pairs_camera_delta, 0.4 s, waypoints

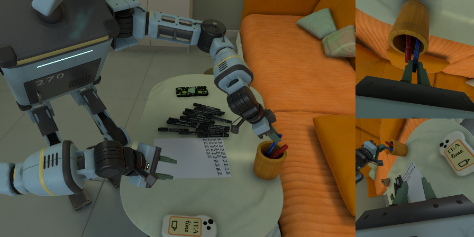R -22 150 772, 68 25 69, -25 96 -10, 36. L 344 65 912, 69 59 42, 11 -66 75, 13. Camera 802, 0 -76 -65

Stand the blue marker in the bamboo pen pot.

R: position x=+0 y=+0 z=+0 | L: position x=+0 y=+11 z=+9 grip=-13
